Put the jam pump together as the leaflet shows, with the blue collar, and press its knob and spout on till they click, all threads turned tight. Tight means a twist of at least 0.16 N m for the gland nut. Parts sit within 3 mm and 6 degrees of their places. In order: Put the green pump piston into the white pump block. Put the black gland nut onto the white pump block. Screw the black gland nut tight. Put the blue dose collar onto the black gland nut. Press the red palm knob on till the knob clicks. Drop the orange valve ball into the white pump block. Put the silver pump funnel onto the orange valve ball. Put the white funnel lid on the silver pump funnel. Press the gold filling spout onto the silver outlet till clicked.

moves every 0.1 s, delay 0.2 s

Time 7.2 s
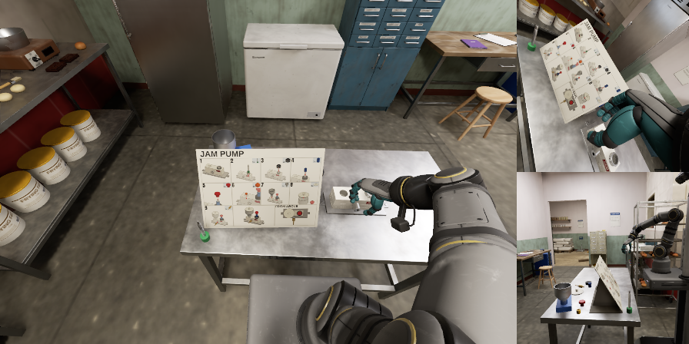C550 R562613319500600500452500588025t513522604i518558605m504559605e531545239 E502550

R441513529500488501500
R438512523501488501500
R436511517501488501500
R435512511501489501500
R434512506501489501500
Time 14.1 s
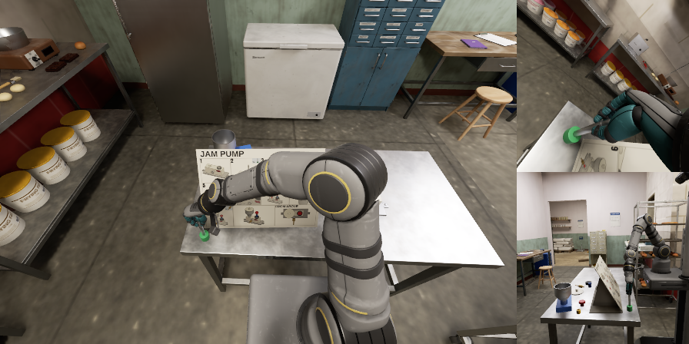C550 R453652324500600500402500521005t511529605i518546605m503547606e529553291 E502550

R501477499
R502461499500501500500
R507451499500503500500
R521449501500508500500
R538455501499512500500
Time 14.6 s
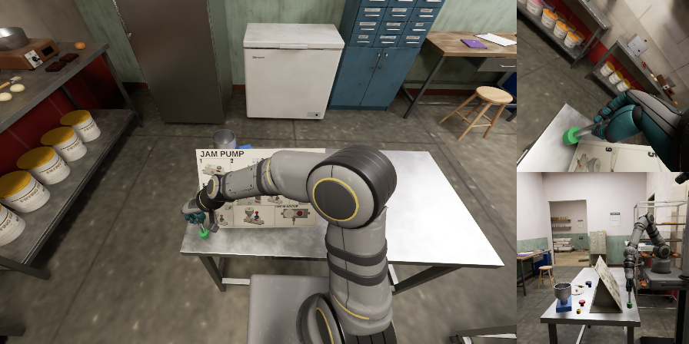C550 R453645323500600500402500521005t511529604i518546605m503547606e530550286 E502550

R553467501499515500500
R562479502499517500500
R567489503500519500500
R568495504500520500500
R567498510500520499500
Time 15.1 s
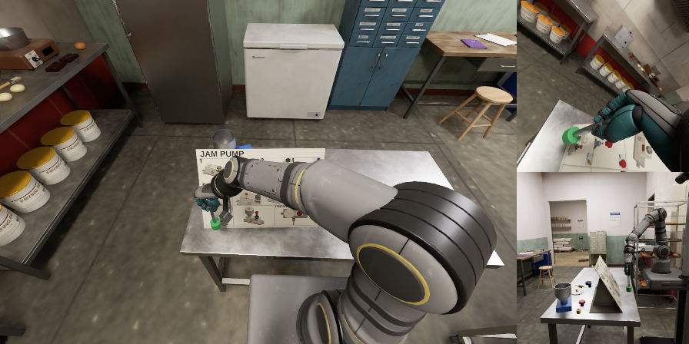C550 R469628324500600500407500538005t511529604i518546605m503547606e536542263 E502550

R565500517499521499500
R563501524499522499500
R562501528499522500500
R563501527500522499500
R565500525500522499500
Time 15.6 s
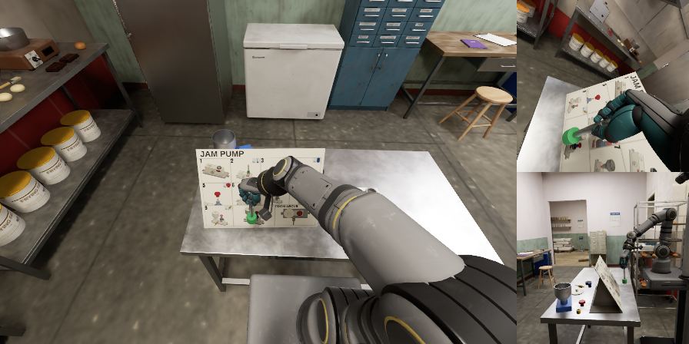C550 R497626329499600500424500564005t511529604i518546605m503547606e537542248 E502550

R566500520500522499500
R567500516500522499500
R568501511500523499500
R568500507500523499500
R566500503500523499500
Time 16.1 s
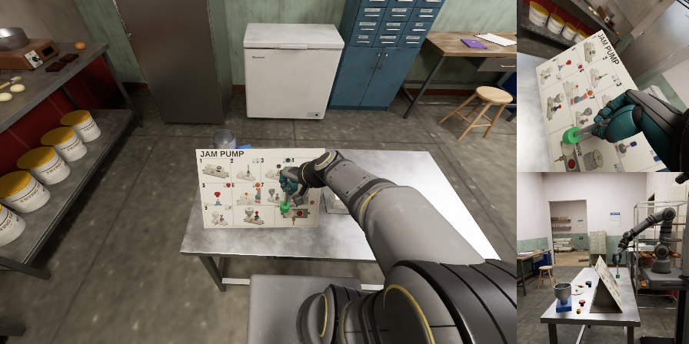C550 R525626339499600500449500586005t511529604i518546605m503547606e537542250 E502550

R564500501500523499500
R563500505500523499500
R563500512500522500500
R563501520500521500500
R564501524500520499500
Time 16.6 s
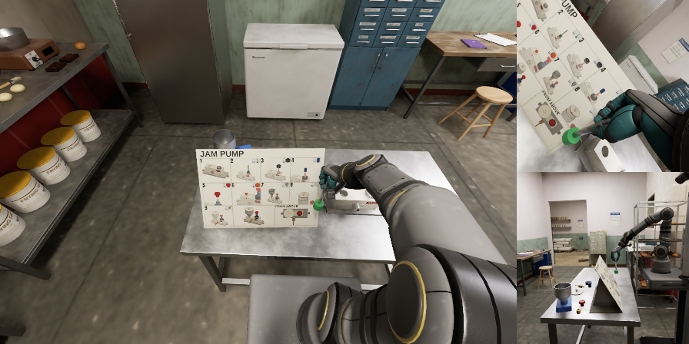C550 R553626341500600500481500598005t511529604i518546605m503547606e538542251 E502550

R563501526500519499500
R563500526500518499500
R563500526500518499500
R561500525500517499500
R555500523500516499500
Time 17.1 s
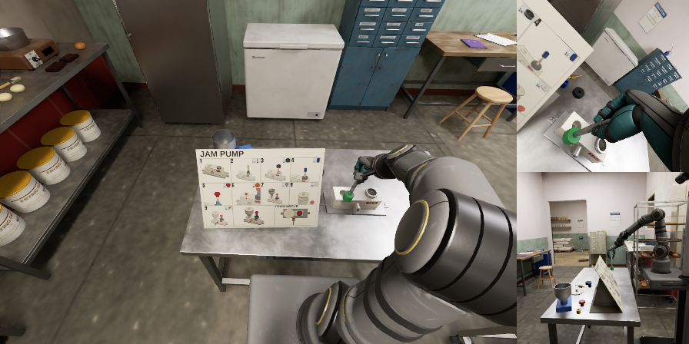C550 R580626351499600500511500599005t511529604i518546605m503547606e546542265 E502550

R546500520500514499500
R532502515501511499500
R519505510501508499500
R509506505
R504506502500502500500
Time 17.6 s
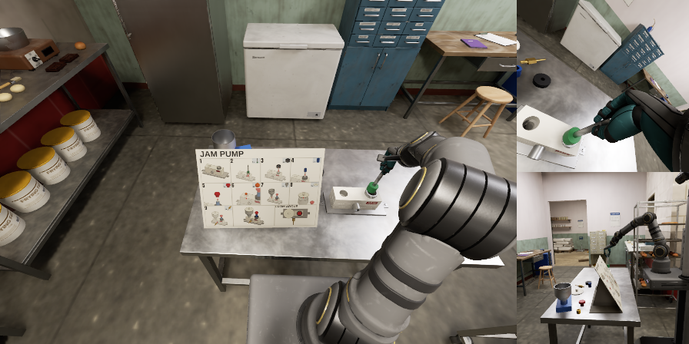C550 R603627360500600499534501594005t511529604i518546605m503547606e554547277 E502550

R501504501
hold
hold
hold
hold
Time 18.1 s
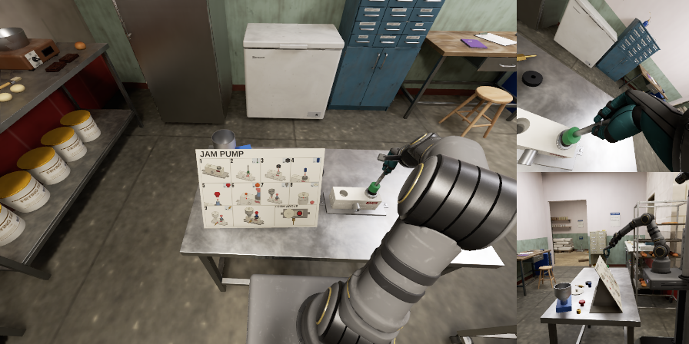C550 R605629361500600500537500593005t511529604i518546605m503547606e556548280 E502550

hold
hold
R500500500
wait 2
R501504499
R502508499
R503510499
R502510499
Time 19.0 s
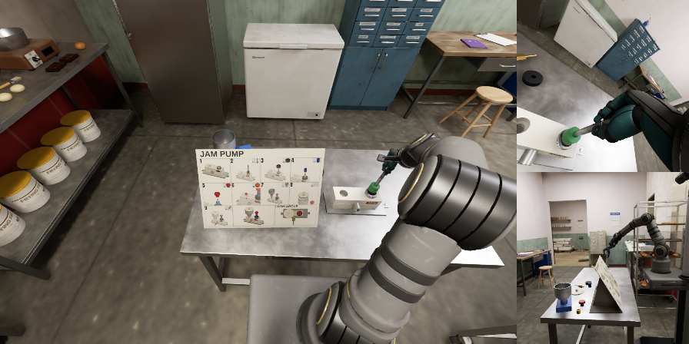C550 R605630361500600500537500593005t511529604i518546605m503547606e556548280 E502550

R501508500
R500506500
hold
R500501500
hold
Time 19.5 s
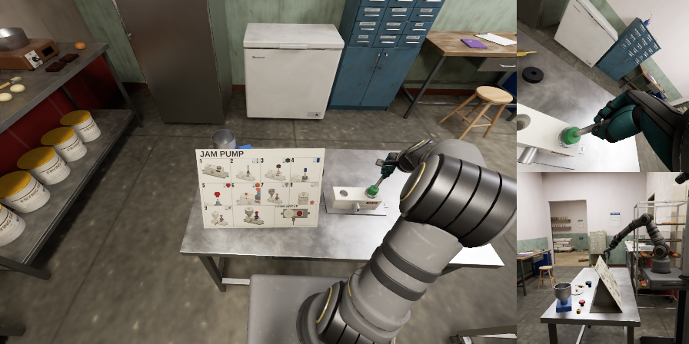C550 R606634361500600500537500593005t511529604i518546605m503547606e557549281 E502550

hold
R498505500
R496510499
R496519499500501499500
R498525499
R499529500
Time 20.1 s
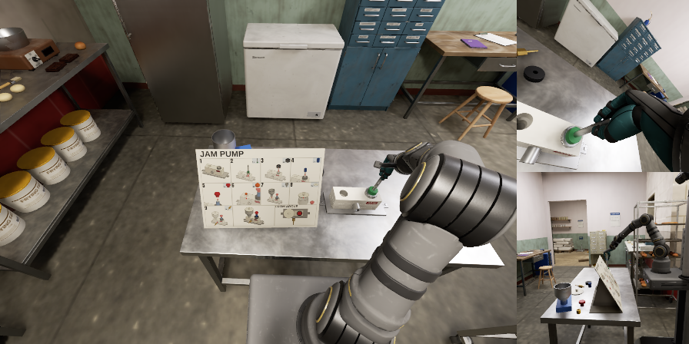C550 R605636361500600500537500593005t511529604i518546605m503547606e558549281 E502550

R500528500
R500523500
R501516500
R500508500
R500503500
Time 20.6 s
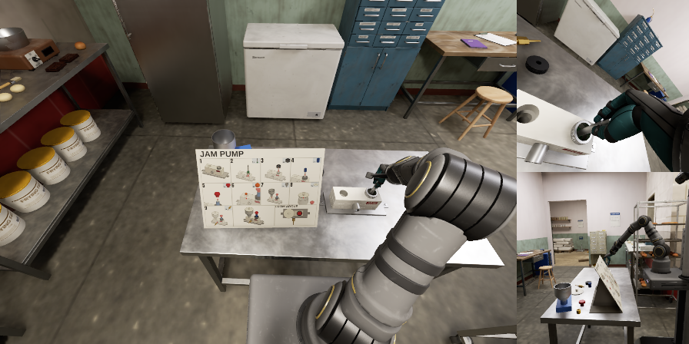C550 R605647360501600500538500592005t511529604i518546605m503547606e562552284 E502550

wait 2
Rt500503500m501500500
R500501500t500498501i500504501m500503500
Rt500487502i501512503m500509502
Rt501474501i501526502m500526502
Rt502468499i502531500m502536500
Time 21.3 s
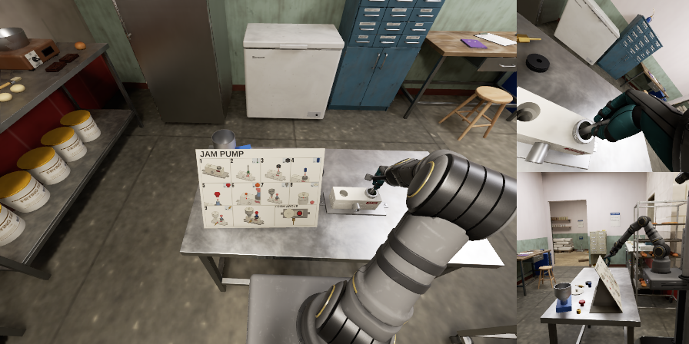C550 R605649360501600500538500592008t511528605i518548606m503549606e563553284 E502550

Rt502472497i502529497
Ri501518496
Ri500509497m501508498
hold
hold
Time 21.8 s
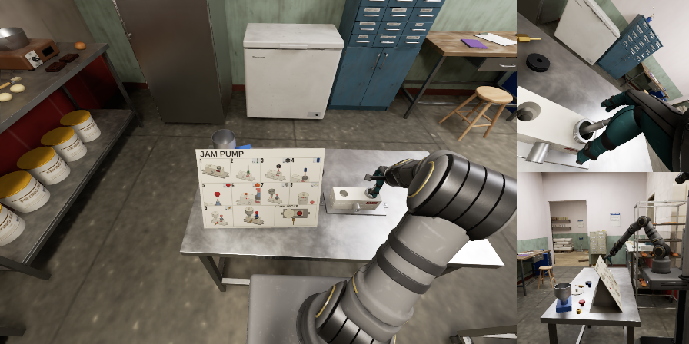C550 R605649360501600500538500592081t513492604i520585606m505586606e563553284 E502550

hold
R500490500t500506501i501499500m500497500
R499480501t500507501i501497500m500495500
R496473504500496500500i500498500m500495500
R491476509500492500500i500501499m500495500
R483491518500486500500i500503498
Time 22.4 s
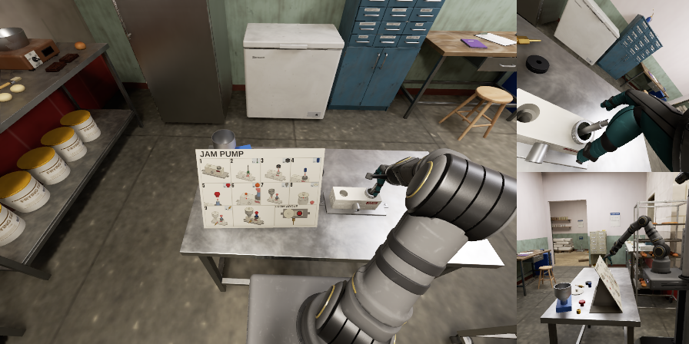C550 R605646360501600500538500592077t513495604i520582607m505587605e562552284 E502550

R476508526499481500500i500503498
R472520531500478500500t500502500i500507498
R470524533500476500500t500508501i500504499m500497500
R470524533500476500500t500499500i501503498m501500500
R469524533500476500500t500498500i501501499m500501500
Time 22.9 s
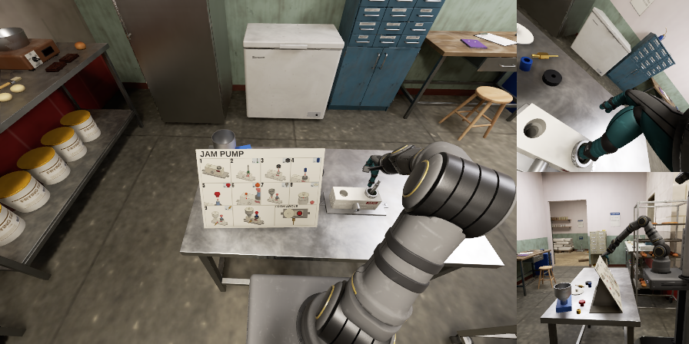C550 R597644368501600499518501598071t513497604i519580607m505582605e563553286 E502550

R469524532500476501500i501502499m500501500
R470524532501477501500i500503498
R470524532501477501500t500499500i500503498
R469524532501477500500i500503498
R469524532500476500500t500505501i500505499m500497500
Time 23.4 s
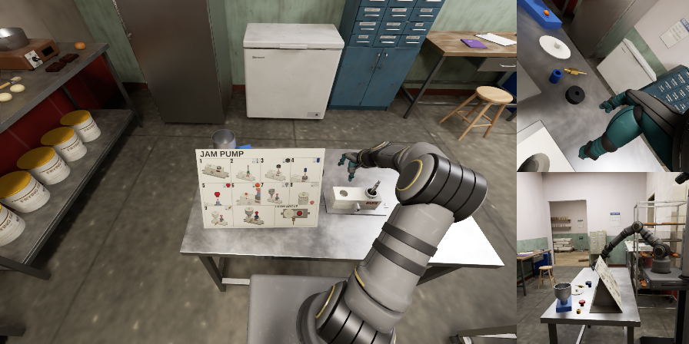C550 R583655382501600499481501598070t513498605i520579607m505582605e570564296 E502550

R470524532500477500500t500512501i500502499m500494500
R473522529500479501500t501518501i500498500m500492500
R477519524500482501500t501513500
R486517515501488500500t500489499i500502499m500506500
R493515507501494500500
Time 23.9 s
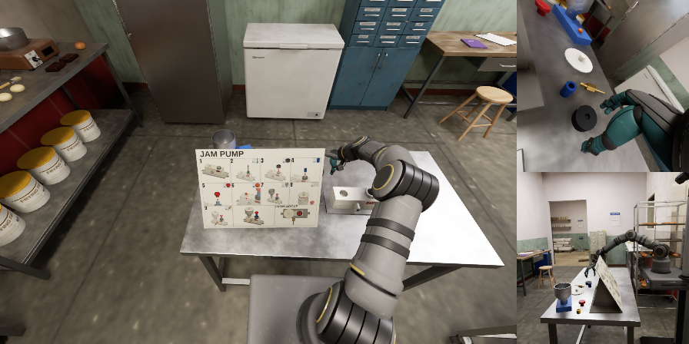C550 R570665396500600499448501586058t513508606i520580607m505576605e570582308 E502550

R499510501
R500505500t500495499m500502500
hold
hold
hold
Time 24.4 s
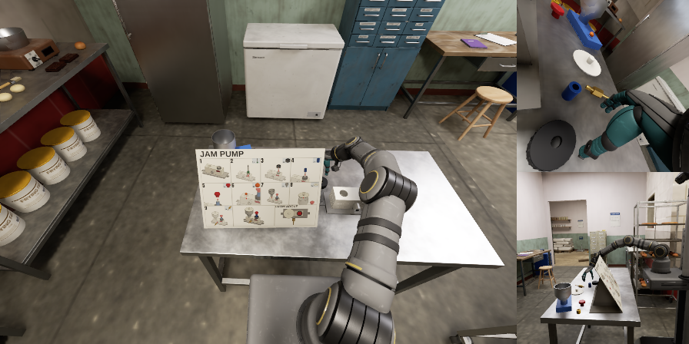C550 R566671400500600500439500579072t513498605i520582606m505582605e569590312 E502550

R501498493500497500500
R501496485500494500500
R502493475500491500500
R503492468500489500500
R503495468500488500500
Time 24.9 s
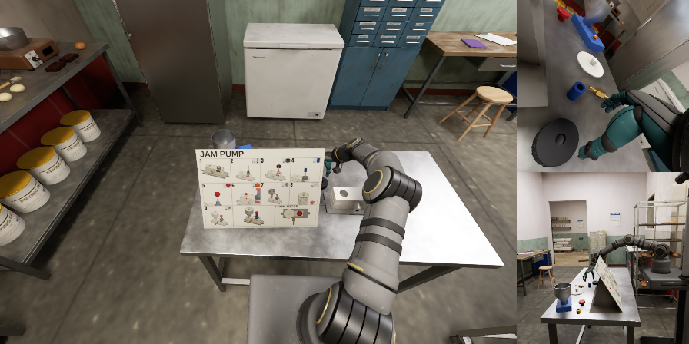C550 R567671397500600500436500577072t513497605i520582606m505582605e570589311 E502550

R502499473500490500500
R501504483
R500506492499497500500
R500506498
hold
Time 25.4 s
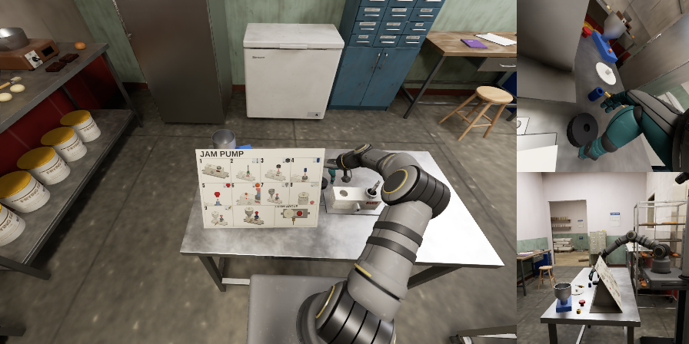C550 R567670386501600501426500567072t513497605i520582606m505582605e575582305 E502550

R500501500
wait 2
R500507499501500501500t500503500i500497500m500497500
R500515499t500505501i500499500
R501519498500501501500t500501500m500498500
R501516499t500503500i501500500m500499500
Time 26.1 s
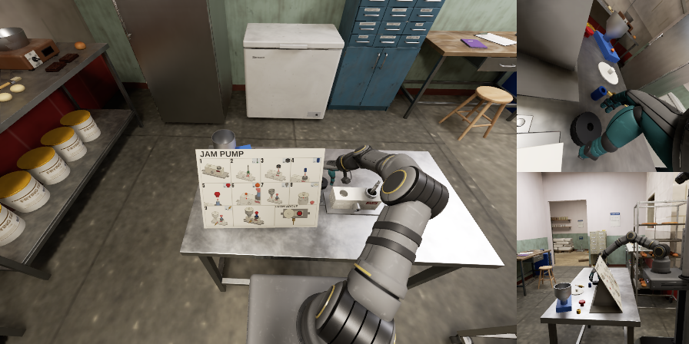C550 R568671386501600500425500567071t513498605i520581606m505581605e576583306 E502550

R501510500t500510501i500495501m500495500
Rt500499500i500499500m500499500
R500501500t500505500i500498500m500496500
Rt500495499i500501499m500502500
hold
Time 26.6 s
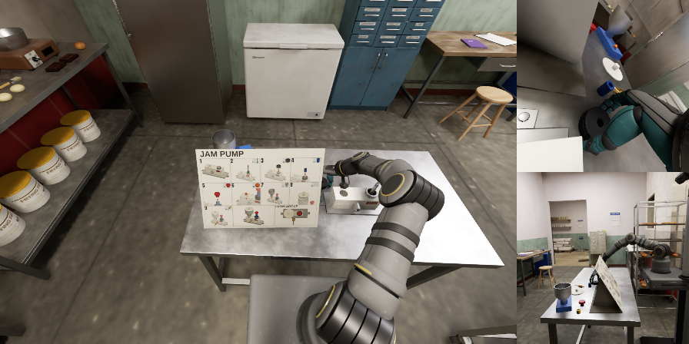C550 R568678385500600500426500567060t513505606i520578606m505576605e577587307 E502550

Rt500498500i500500499m500497500
Rt500503500i500496500m500495500
Rt500503500i500495500
Ri500494500m500495499
Rt500503500i500495500m500495500
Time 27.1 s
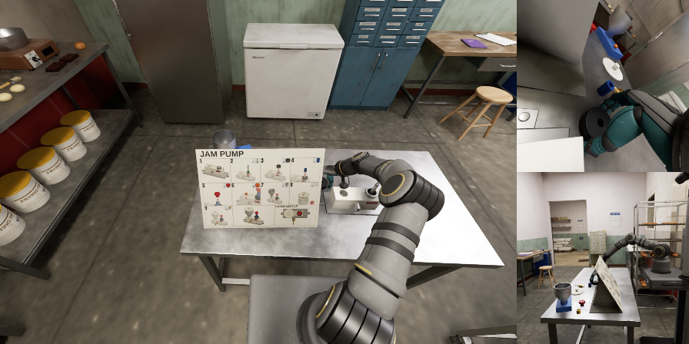C550 R568678385500600500426500567059t513504605i520576605m505574605e577587307 E502550

Ri500495500m500495500
Ri500495500m500495500
Rt500503500i500495500m501500500
Rt500498500i500495500m500501500
Rt500506500i500498500m500497500
Rt500515499i499494500m499492499
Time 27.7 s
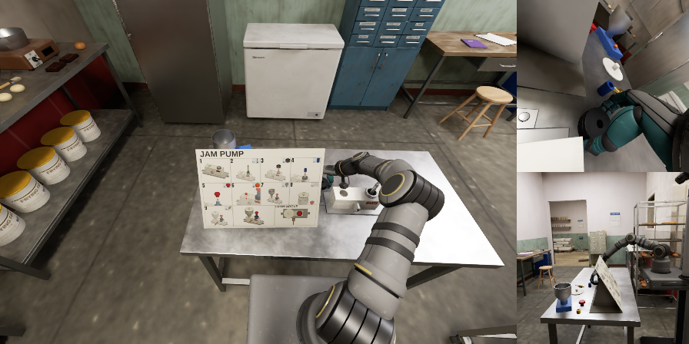C550 R568678385500600500426500567050t513506605i520568605m505568605e577587307 E502550

Rt501523497i499492499m500489497
R500498500t501520498i499491499
R500492500t501521497i499489498m500488497
R500484500
R500472500
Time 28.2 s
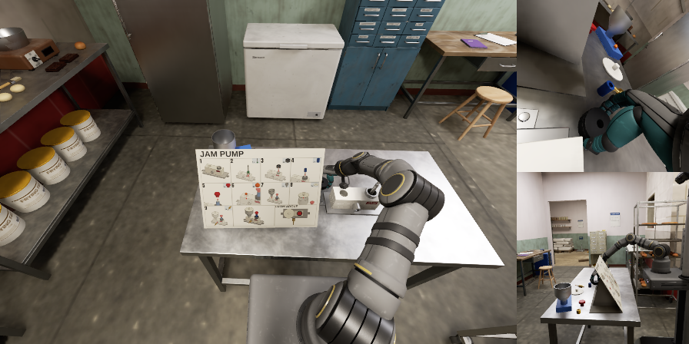C550 R568677385500600500426500567047t513508605i520567605m505567605e577587306 E502550

R501462500500499500500m500489498
R503450498500498500500
R506442496500497500500
R516443488500493500500
R528449480500489500500
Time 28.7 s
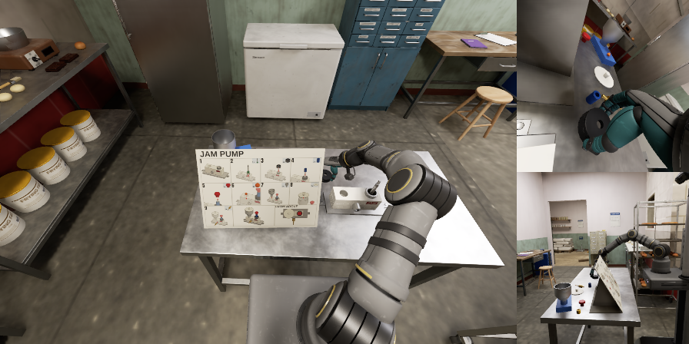C550 R568662385500600500425500566047t513507605i520566605m505566605e575579304 E502550

R539458473500485500500
R546464469499483501500
R549468467499481501500
R550470467499481501500
R549471466499481500500
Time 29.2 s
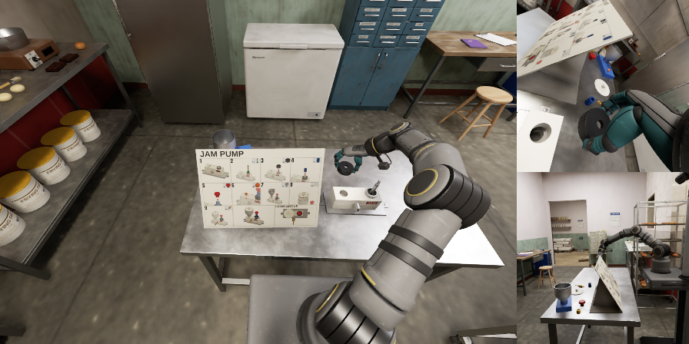C550 R582642375500600501414499551047t513507605i520566605m506566605e578571296 E502550

R548473467499481500500
R541485472499484500500
R532499478499487500500
R519509487500492500500
R508513494
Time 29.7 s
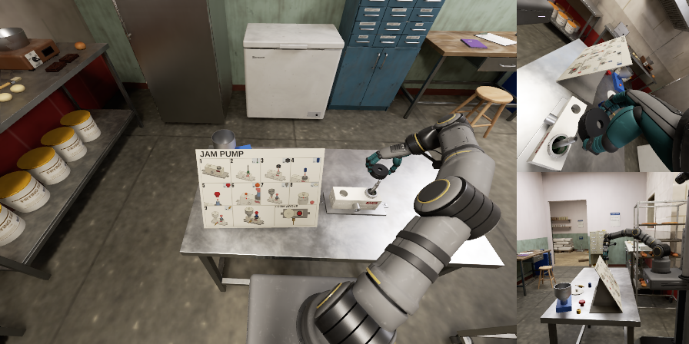C550 R602631362499600500404499526047t513507605i520566605m506566605e584576294 E502550

R502510499
hold
hold
R500500500
hold
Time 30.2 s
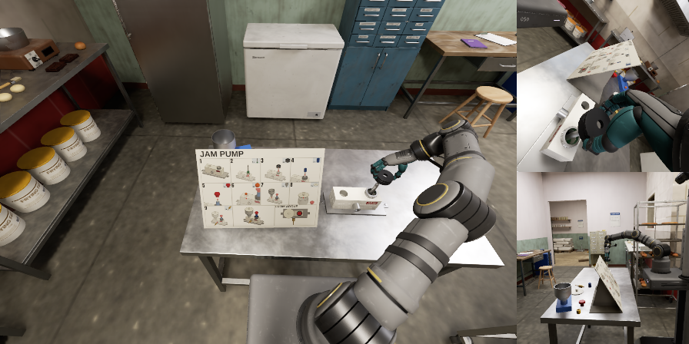C550 R606635360499600500402499521047t513507605i520566605m506566605e586580294 E502550

hold
R499506501499500499500
R498513502498499498500
R498519502
R498520502
R499521501
R500523501
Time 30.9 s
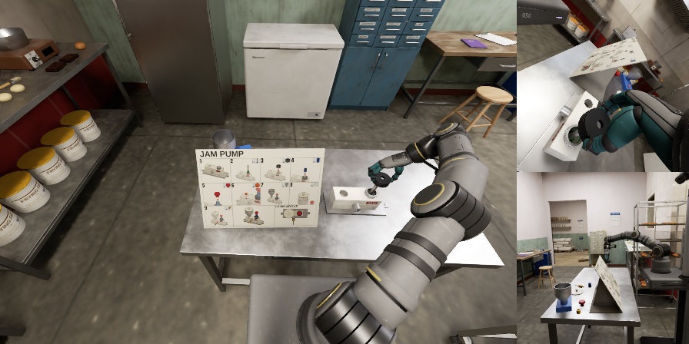C550 R605640360501600498402501521047t513507605i520566605m506566605e586581295 E502550

R500526501
R500529500
R500527500
R501521500
R501515500
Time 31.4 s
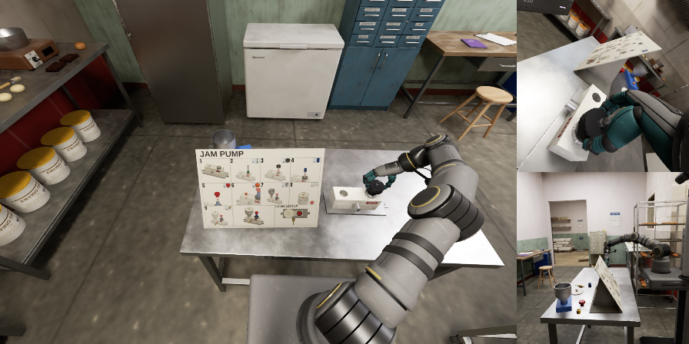C550 R605651360501600498402501520047t513507605i520566605m506566605e587585297 E502550

R500510500
R500506500
R500503500
hold
hold
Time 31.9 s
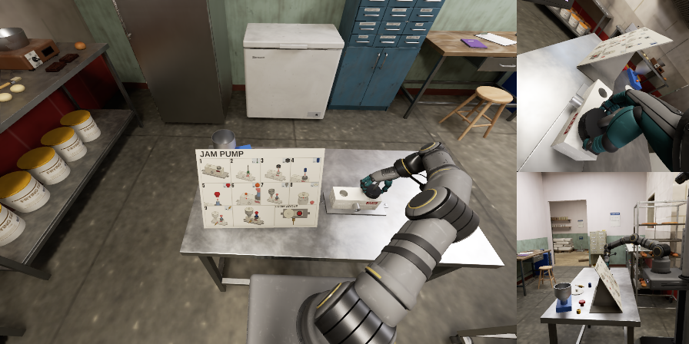C550 R605657360501600498402501520047t513507605i520566605m506566605e588588297 E502550

hold
R501499500t502522497
R502499500501501500500
hold
R503499499501503500500
R503499499501511500500
R502499500500522500500
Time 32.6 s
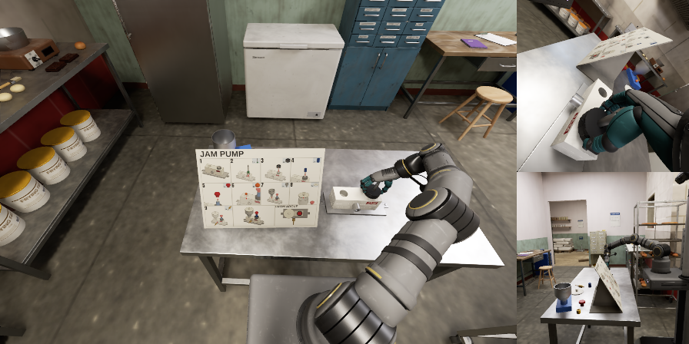C550 R605657360500600499402500521047t513508605i520567605m506567606e588589297 E502550

R502499500500537500500
R502499500500549499500
R502498499500557499500
R501498499500560499500
R501499499500561500500
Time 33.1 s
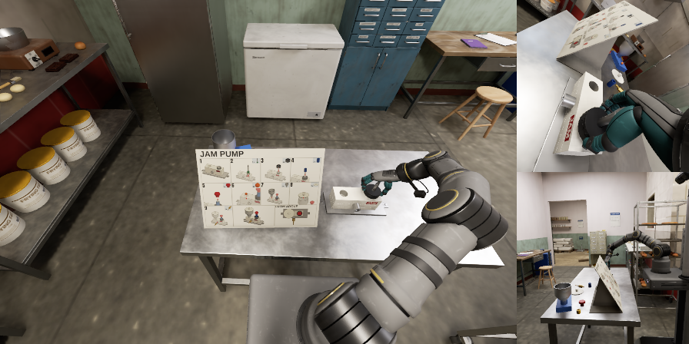C550 R606657361500600500417500556047t514508605i520567605m506567606e589578290 E502550

R501499499500561500500
R501499499500561500500
R500499499500559500500
R500499498500552499500
R500499498500544499500
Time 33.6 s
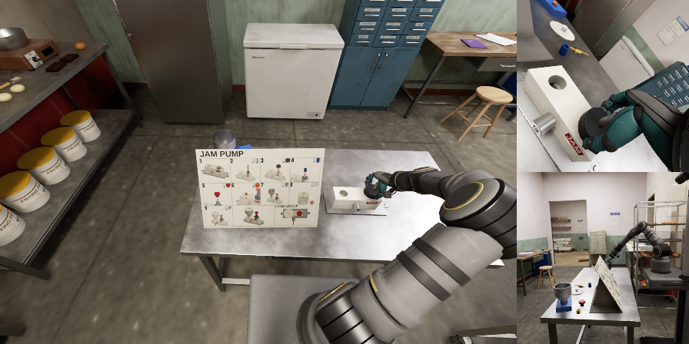C550 R606657361500600500493500600047t514508605i520567605m506567606e580562282 E502550

R500499498500539499500
R500500498500537500500t501520497m499487496e438500536
R500500499500536500500
R500499499500536500500e428519539
R500499499499538499500
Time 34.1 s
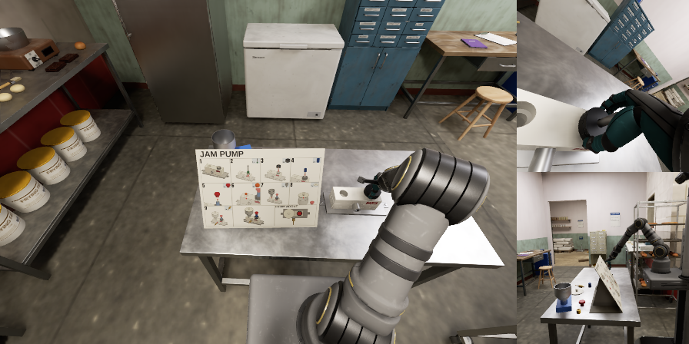C550 R606657360500600500557500582046t514509605i520568605m505567606e559556292 E502550

R500499499499546499500e419553540
R500498500499553498500t498520497i499488499m500488497
R499497501500559498500
R499497501500560498500
R499498501500560498500
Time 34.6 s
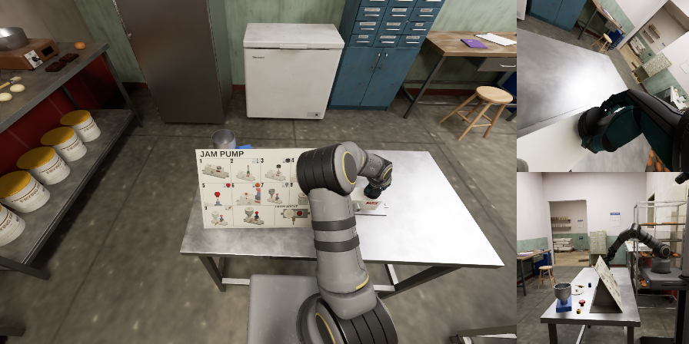C550 R606657360498600499595502532046t515508605i520567605m505567605e527572309 E502550

R499498501500560499500
R499498500500560499500
R500498500500557500500
R500498500499548500500
R500497500499536500500t504520497m500487497
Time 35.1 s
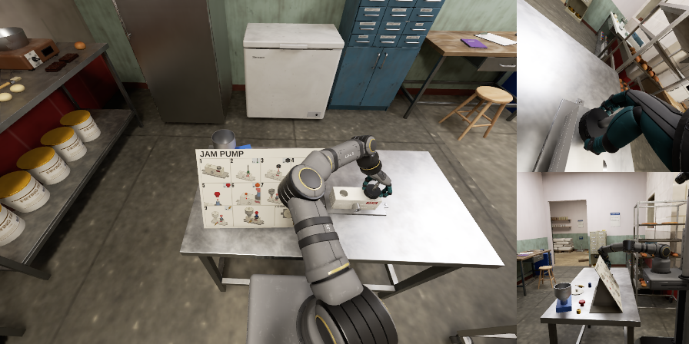C550 R606657360500600501583500445046t511508605i520567605m505567605e526597319 E502550

R499497500500520501500
R499497501501509501500
R500497501
hold
hold
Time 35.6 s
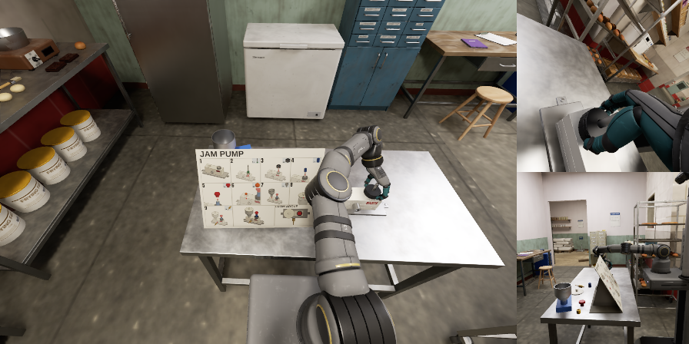C550 R606657360501600499547499412046t513508605i520567606m505567605e542602321 E502550

R500498501t501513499i499492499m500492498
R500498501500499500500t500503500i500498500m500498500
Rt500499500i500501500m500501500
R500498501500497501500t500499500i500502500m500501500
R501499501500488501500t500498500i500502500m500502500
R501499501501476501500t500498500i500502500m500502500e470495499
R500500501501459500500t500495500i500506500m500507500
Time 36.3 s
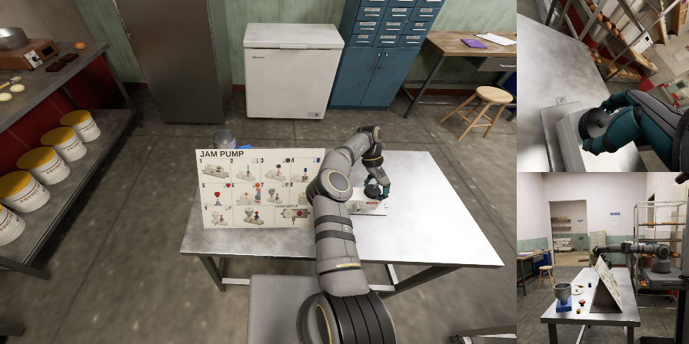C550 R606657360501600499547499412050t513507605i521569606m505569606e543602321 E502550

R500499500500446500500t500497500m500507500
R499499499500438499500m500504500
R500499499500435499500
R500500498500435499500
R500501498499436499500
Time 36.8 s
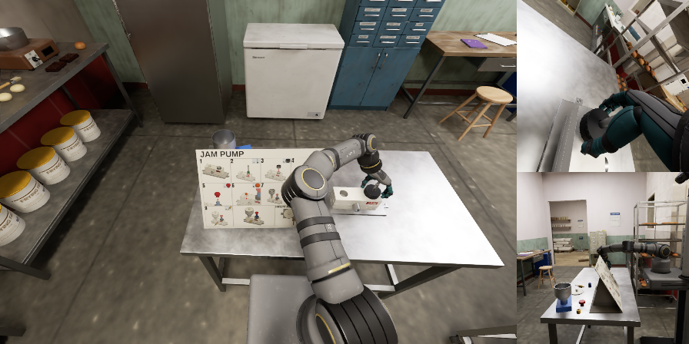C550 R606657361499600500589501455061t513503605i521575606m505577606e525595318 E502550

R500502498499441499500
R500501499500446500500
R500499500501451500500
R500496502502456500500e582457455
R500494503502461500500e576474456
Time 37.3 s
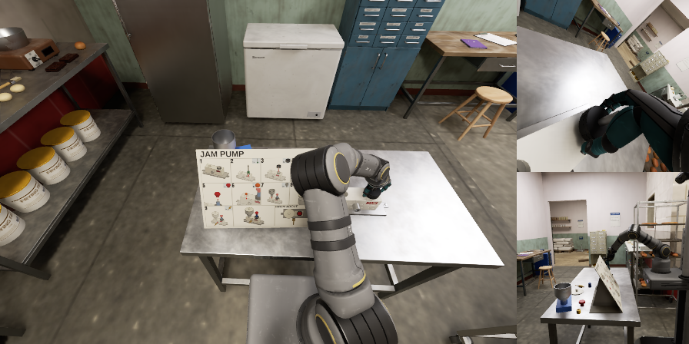C550 R606659360499600498590502544061t513503605i521576606m505576606e532568308 E502550

R501494502501464500500e568487458
R501495502501460500500e566497459
R501495502501453501500
R501496502502446501500
R502496502501440502500
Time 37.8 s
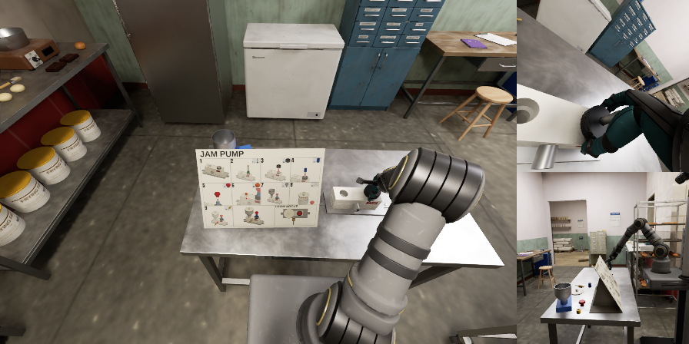C550 R606658360501600498547501588061t513503605i521576606m505576606e564556290 E502550

R502498501501437502500
R501499500500435502500
R501500499500435502500
R501500499500435501500
R501501498500438501500
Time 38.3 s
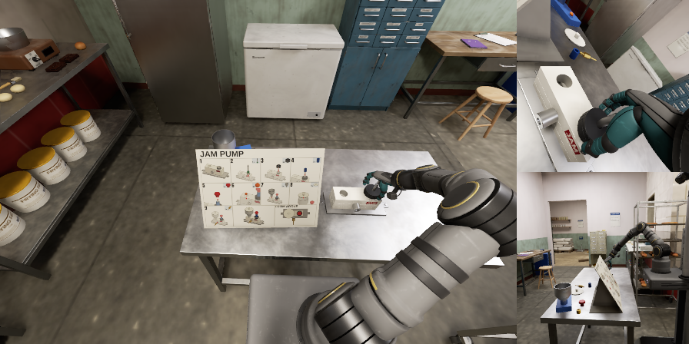C550 R606657361501600500461501592061t513503605i521576606m505576606e583566284 E502550

R501501498499446501500
R500501498499459501500
R500500499499477500500
R499500499499490500500
hold
